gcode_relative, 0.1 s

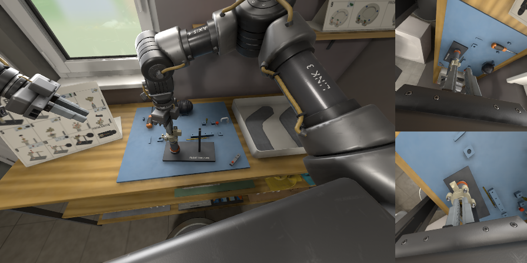R 494 -10 996, -2 2 -100, 85 -53 -3, 7. L 505 233 1127, 0 -56 -83, 100 0 0, 18. Base. Head -16 50. Camera 125 -21 1398, 62 -18 -76, -28 -96 0

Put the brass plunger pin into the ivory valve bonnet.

T1 G91 G1 X0.0 Y0.0 Z0.0 A0.0 B0.0 C0.0 S11.5
